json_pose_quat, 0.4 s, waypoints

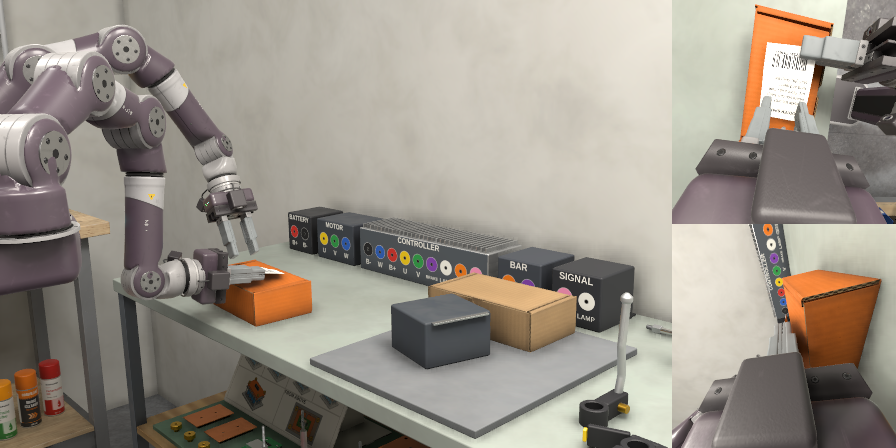R 491 -24 85, 99 0 -13, -13 1 -99, 0. L 515 70 111, 0 -47 -88, -100 -1 0, 36. Base. Camera -153 -1247 464, 55 81 -21, 82 -57 -3
{"right": {"position": [0.491, -0.024, 0.085], "rotation": [0.469, -0.529, 0.536, -0.462], "gripper": 0.000}, "left": {"position": [0.515, 0.070, 0.111], "rotation": [0.169, 0.688, -0.684, 0.171], "gripper": 0.036}, "base": [0.000, 0.000, 0.000]}

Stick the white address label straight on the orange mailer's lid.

{"right": {"position": [0.491, -0.024, 0.084], "rotation": [0.468, -0.530, 0.536, -0.462]}, "left": {"position": [0.515, 0.069, 0.104], "rotation": [0.169, 0.688, -0.684, 0.173]}}
